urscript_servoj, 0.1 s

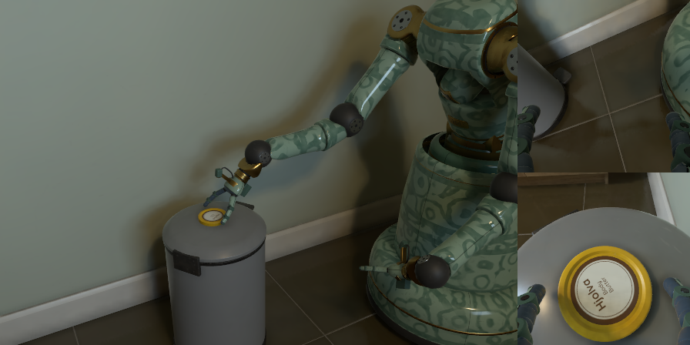R joints 56 2 1 52 6 -42 84, 659 -185 405, 70 2 -71, 4 -100 1, 82, tips 0 -47 97, 0 46 97. L joints 22 7 -1 67 65 -80 -47, 356 70 289, -2 -83 -56, -90 26 -35, 83, tips 0 50 96, 0 -49 97. Torso joints 19. Camera 1055 770 1013, -43 -79 -44, -88 48 -1
servoj([0.9826, 0.0427, 0.0100, 0.9049, 0.0986, -0.7276, 1.4630]) # right
rq_move(2) # right
set_thumb([0.000, -0.047, 0.097]) # right
set_index([0.000, 0.046, 0.097]) # right
servoj([0.3767, 0.1241, -0.0160, 1.1677, 1.1338, -1.3922, -0.8123]) # left
rq_move(0) # left
set_thumb([0.000, 0.050, 0.096]) # left
set_index([0.000, -0.049, 0.097]) # left
set_torso([0.019])

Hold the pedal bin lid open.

servoj([1.0071, 0.0409, 0.0100, 0.8283, 0.1020, -0.6754, 1.4562]) # right
rq_move(3) # right
set_thumb([0.000, -0.046, 0.096]) # right
set_index([0.000, 0.046, 0.096]) # right
